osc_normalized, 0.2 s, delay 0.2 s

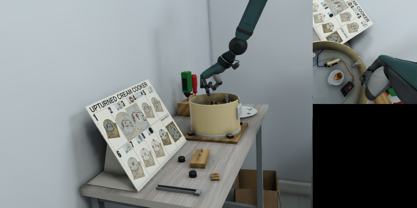R 176 -525 164, -8 -11 -99, 33 -94 8, 0, tips 21 44 80, 17 48 125, 6 44 75. Base. Camera 1490 23 499, -82 -52 -25, -51 86 -10

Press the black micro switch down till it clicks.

[0.000, -0.004, -0.077, 0.000, 0.000, 0.000, 1.00, 0.000, 0.000, 0.000, 0.000, 0.000, 0.000, 0.000, 0.000, 0.000, 0.000, 0.000, 0.000]
